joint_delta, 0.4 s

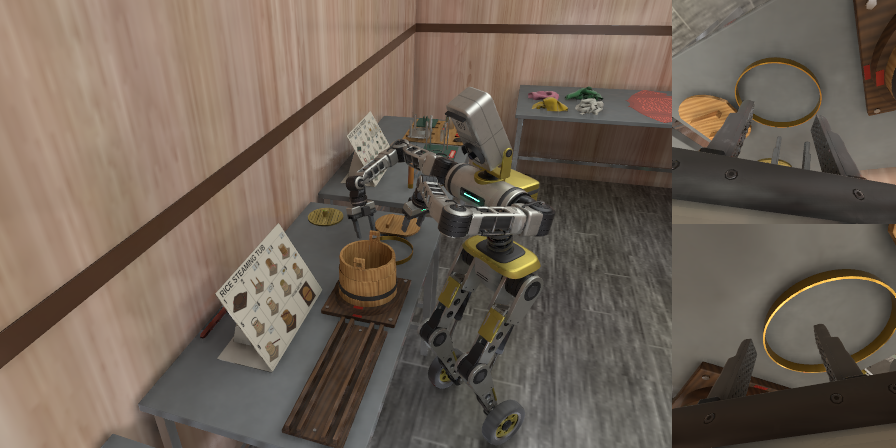R joints 111 97 -123 115 -78 75 -79, 304 -375 65, -2 34 -94, -100 -6 0, 60. L joints 101 -7 -89 110 -90 69 32, 232 -169 175, 2 -34 -94, 100 6 0, 60. Torso joints 389. Base. Camera 1234 1122 1117, -41 -77 -50, -87 49 -4

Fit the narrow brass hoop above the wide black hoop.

R472612527499474546395500 L405463348489340407565500 T501
